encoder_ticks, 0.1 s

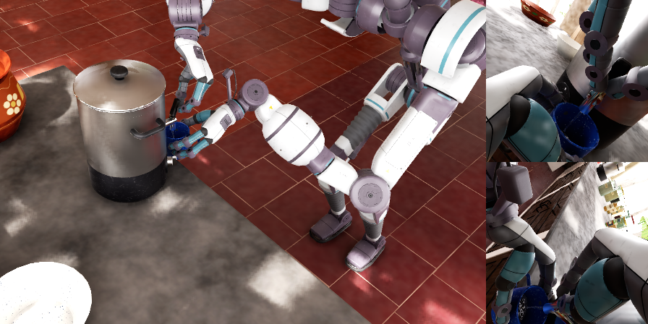R joints 117 66 -73 113 -83 54 128, 741 -233 171, 49 -3 -87, 6 100 0, 1, tips 21 46 152, 30 62 154, 6 73 155. L joints 70 1 -58 106 -27 -83 128, 759 -238 62, 65 -62 -44, -69 -72 0, 70, tips 21 -13 153, 29 -103 155, 6 -104 155. Torso joints 291. Camera 1470 685 1021, -55 -51 -67, -73 68 7
3378,2803,1212,3339,1098,2657,3507,1,21,46,152,30,62,154,6,73,155,2847,2063,1387,3255,1745,1106,3500,70,21,-13,153,29,-103,155,6,-104,155,291

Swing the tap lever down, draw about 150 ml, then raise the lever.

3378,2805,1212,3339,1098,2657,3507,1,22,46,152,30,61,153,6,69,154,2847,2062,1387,3255,1745,1106,3500,56,23,-33,151,29,-90,154,6,-97,154,291
